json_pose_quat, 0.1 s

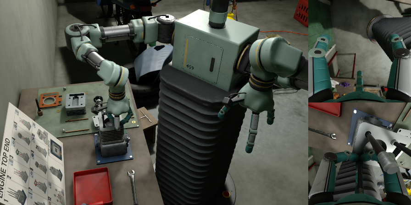R 404 -157 152, -1 -1 -100, -78 -62 2, 5, tips 0 -11 132, 9 5 132, -9 4 132. L 338 302 386, 0 0 -100, 0 -100 0, 142, tips 0 82 147, 71 -41 147, -71 -41 147. Base. Camera 993 471 971, -61 -47 -63, -63 77 3
{"right": {"position": [0.404, -0.157, 0.152], "rotation": [0.009, 0.901, -0.433, -0.003], "gripper": 0.005, "thumb": [0.000, -0.011, 0.132], "index": [0.009, 0.005, 0.132], "middle": [-0.009, 0.004, 0.132]}, "left": {"position": [0.338, 0.302, 0.386], "rotation": [0.001, 1.000, 0.001, 0.000], "gripper": 0.142, "thumb": [0.000, 0.082, 0.147], "index": [0.071, -0.041, 0.147], "middle": [-0.071, -0.041, 0.147]}, "base": [0.000, 0.000, 0.000]}

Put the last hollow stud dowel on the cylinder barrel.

{"right": {"position": [0.403, -0.157, 0.149], "rotation": [0.009, 0.901, -0.433, -0.004], "gripper": 0.000, "thumb": [0.000, 0.003, 0.122], "index": [-0.008, -0.006, 0.117], "middle": [0.010, -0.005, 0.116]}, "left": {"position": [0.339, 0.302, 0.386]}}
